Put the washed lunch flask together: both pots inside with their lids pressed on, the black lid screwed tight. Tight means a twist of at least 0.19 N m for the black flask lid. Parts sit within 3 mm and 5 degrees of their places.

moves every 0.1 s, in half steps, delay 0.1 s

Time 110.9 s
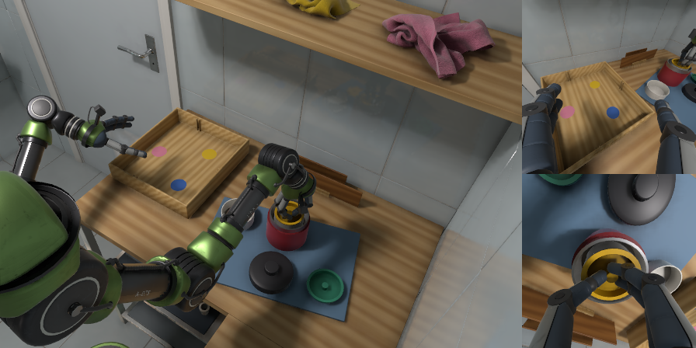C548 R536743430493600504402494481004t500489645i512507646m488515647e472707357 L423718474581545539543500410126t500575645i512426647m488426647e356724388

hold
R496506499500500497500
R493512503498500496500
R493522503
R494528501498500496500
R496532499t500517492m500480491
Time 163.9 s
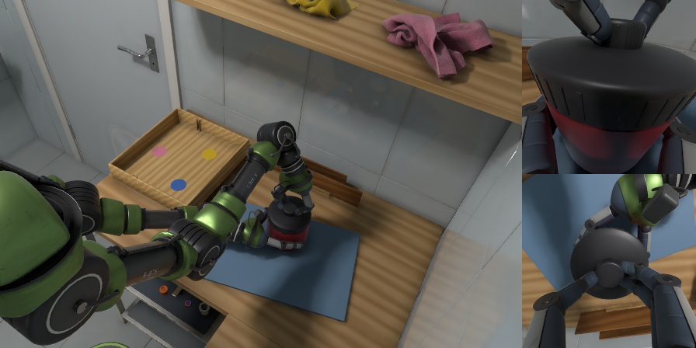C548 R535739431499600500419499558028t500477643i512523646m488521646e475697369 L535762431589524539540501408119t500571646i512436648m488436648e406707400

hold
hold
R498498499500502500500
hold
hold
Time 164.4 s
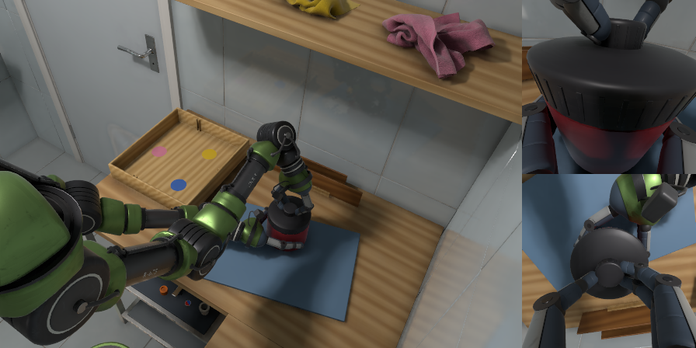C548 R535739431500600501420499560028t500477643i512523646m488521646e475697369 L535762431589524539540501408119t500571646i512436648m488436648e406707401

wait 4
R498498499
hold
hold
Rt500516494i500487496m500487496 Lt500483505i500517503m500517503
Rt500499500i500499500m500499500 Lt500499500i500500501m500500501
R498496499498504499500t500499500i500501500m500501500 Lt500501500i500499500m500499500
R498494499t500498500i500502500m500502500 L494496498t500502500i500498500m500498500
R498482496500496500500t500497500i500503500m500503500 L480490490i500498500m500498500
R496466495500486500500t500491501i500509500m500510500 L461484482
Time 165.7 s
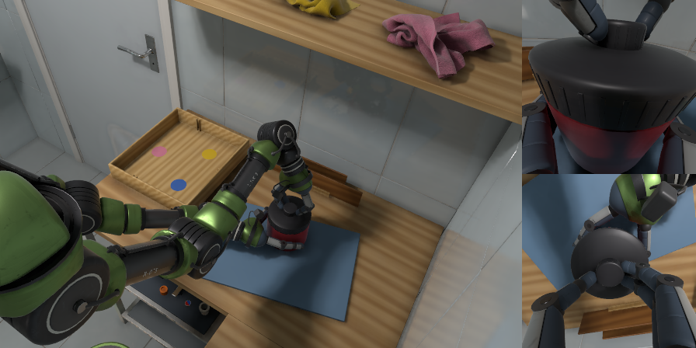C548 R535739431500600500420500561034t500474643i512526646m488524646e475697369 L535762431589524539540500408126t500575645i512433648m488433648e406707401

R489450487500478500500t500489501i500512500m500513500 L440474474t500499501
R481438479500472500500t500492501i500508500m500510500 L422466469i500497500m500497500
R468434465500474500500t500496501 L411460463i500496499m500496499
R459434454500476500500 L405458461i500496499m500496499
R454438447500480500500t500499501 L401456459
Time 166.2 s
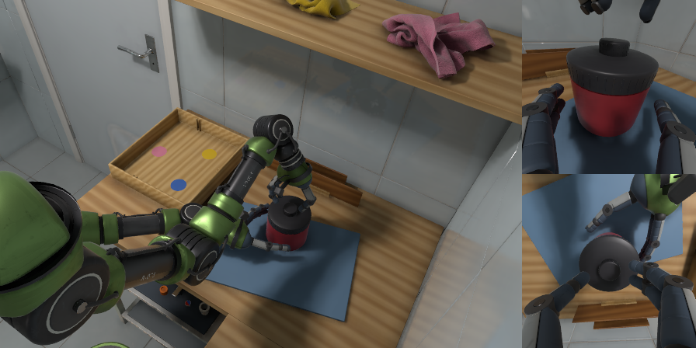C548 R533729428500600501412499548055t500464645i512536646m488535646e474700367 L523757425589524539540500408126t500575646i512429647m488429647e389717395

R454446445500482500500 L402456462
R459456451500486500500 L414460466i500499500
R466466461500488500500 L433468474i500499500m500499500
R479478475 L457478481
hold
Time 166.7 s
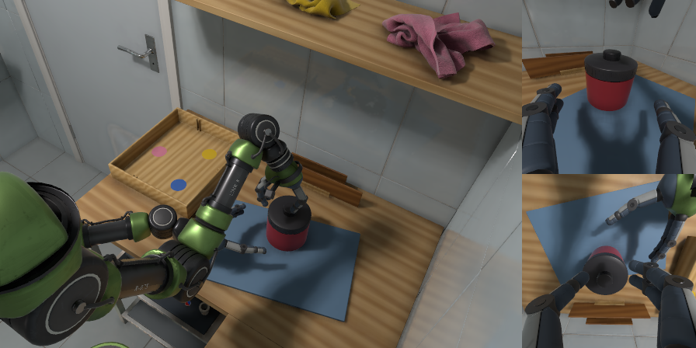C548 R525719418500600501408499538056t500463646i512536646m488536646e470706361 L506749419589524539540500408126t500575646i512426647m488426647e369723388

R496496495
hold
hold
hold
hold
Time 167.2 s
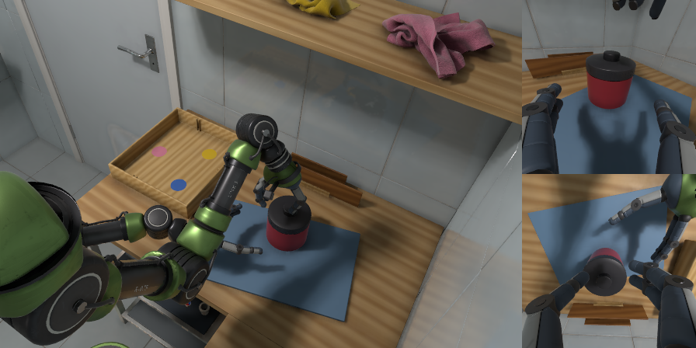C548 R525719417500600501407499537056t500463646i512536646m488536646e469706360 L505749418589524539540500408126t500575646i512426647m488426647e366723387

hold
hold
hold
hold
hold
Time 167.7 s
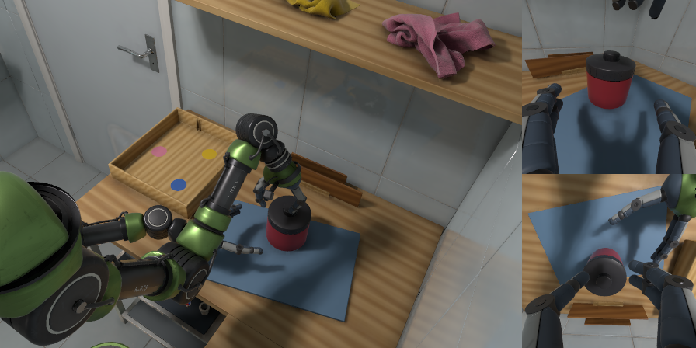C548 R525719417500600501407499537056t500463646i512536646m488536646e469706360 L505749418589524539540500408126t500575646i512426647m488426647e366723387

done
